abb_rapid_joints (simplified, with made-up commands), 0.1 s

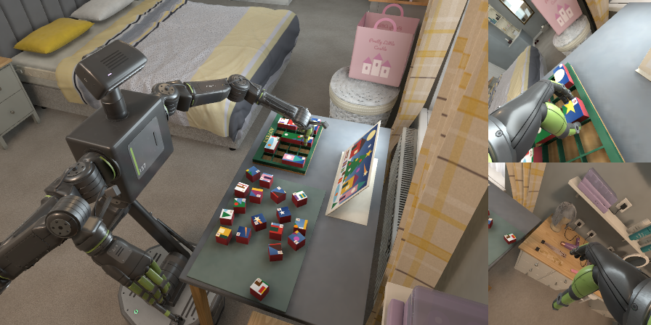R joints 99 94 -59 120 -87 91 -154, 352 -409 1177, 0 -1 -100, 100 0 0, 96, tips 15 -12 123, 21 106 124, 4 106 125, -13 107 122, -28 104 102. L joints 68 58 -91 54 52 -69 101, 492 626 813, -1 1 -100, 0 -100 -1, 49, tips 15 -15 125, 24 -79 126, 6 -79 126, -9 -41 57, -22 -41 52. Torso joints 436. Base. Camera 739 -706 1909, -29 67 -68, 93 36 -4
T_ROB_R: MoveAbsJ [98.9,94.1,-59.4,120.2,-87.4,91.1,-153.5], v10, fine, tool0;
T_ROB_R: g_MoveTo 96.0;
T_ROB_R: Set_thumb [15.0,-12.0,123.1];
T_ROB_R: Set_index [21.1,105.6,124.2];
T_ROB_R: Set_middle [4.0,106.3,125.3];
T_ROB_R: Set_ring [-12.5,106.7,121.6];
T_ROB_R: Set_little [-28.1,104.4,102.2];
T_ROB_L: MoveAbsJ [67.6,57.9,-91.4,53.6,51.9,-69.2,100.9], v10, fine, tool0;
T_ROB_L: g_MoveTo 49.0;
T_ROB_L: Set_thumb [14.8,-14.6,124.5];
T_ROB_L: Set_index [23.8,-78.5,125.5];
T_ROB_L: Set_middle [6.3,-78.6,125.7];
T_ROB_L: Set_ring [-9.5,-41.0,57.3];
T_ROB_L: Set_little [-22.0,-40.5,51.5];
Set_torso [436.0];
Set_base [0.0,0.0,0.0];

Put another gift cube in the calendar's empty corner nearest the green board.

T_ROB_R: Set_thumb [14.9,-12.0,123.1];
T_ROB_L: MoveAbsJ [68.3,58.6,-91.1,54.8,51.8,-70.2,100.8], v50, fine, tool0;
T_ROB_L: g_MoveTo 54.6;
T_ROB_L: Set_thumb [14.8,-11.5,124.5];
T_ROB_L: Set_index [23.8,-81.5,125.5];
T_ROB_L: Set_middle [6.3,-81.6,125.7];
T_ROB_L: Set_ring [-9.5,-40.3,63.6];
T_ROB_L: Set_little [-20.9,-39.6,57.1];
Set_base [0.0,0.2,0.0];
